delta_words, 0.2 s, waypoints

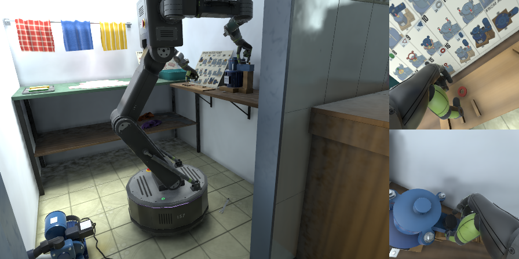R 312 68 1553, 1 100 0, 94 -1 33, 27, tips 14 17 124, 15 74 125, 6 43 68, -10 40 60, -22 39 54. L -27 234 1906, -1 100 1, -86 0 -51, 23, tips 16 -21 106, 17 -73 107, 6 -44 74, -10 -41 66, -21 -39 60. Base. Camera 1027, -1 32 95, 100 3 0

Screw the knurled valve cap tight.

R down 1 away 1 ccw 26 close 1t501503500i500499500m500500506r500499504l500500503 L right 0t500500500i500500500m500500500r500500500l500500500 B500500500
